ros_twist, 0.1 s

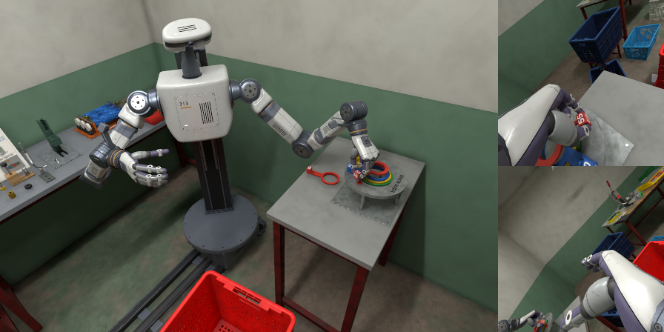R 523 -91 1113, -3 100 -7, 100 3 7, 96, tips 15 -12 123, 21 106 124, 4 106 125, -13 107 122, -28 104 102. L 485 551 920, 6 -13 -99, -95 -32 -2, 7, tips 16 -33 124, 15 -65 125, 6 -44 66, -9 -40 59, -20 -38 54. Base. Camera 1277 100 1653, -78 6 -62, 13 99 -7

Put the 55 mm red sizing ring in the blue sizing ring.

right_twist: {linear: {x: 0.000, y: 0.000, z: 0.000}, angular: {x: 0.00, y: 0.00, z: 0.00}}
right_gripper: {position: 0.096}
right_thumb: {thumb_x: 0.000, thumb_y: 0.000, thumb_z: 0.000}
right_index: {index_x: 0.000, index_y: 0.000, index_z: 0.000}
right_middle: {middle_x: 0.000, middle_y: 0.000, middle_z: 0.000}
right_ring: {ring_x: 0.000, ring_y: 0.000, ring_z: 0.000}
right_little: {little_x: 0.000, little_y: 0.000, little_z: 0.000}
left_twist: {linear: {x: -0.005, y: 0.005, z: -0.009}, angular: {x: -0.19, y: -0.18, z: 0.01}}
left_gripper: {position: 0.000}
left_thumb: {thumb_x: 0.000, thumb_y: 0.000, thumb_z: 0.000}
left_index: {index_x: 0.000, index_y: 0.000, index_z: 0.000}
left_middle: {middle_x: 0.000, middle_y: 0.000, middle_z: 0.000}
left_ring: {ring_x: 0.000, ring_y: 0.000, ring_z: 0.000}
left_little: {little_x: 0.000, little_y: 0.000, little_z: 0.000}
cmd_vel: {linear: {x: 0.000, y: 0.000}, angular: {z: 0.00}}
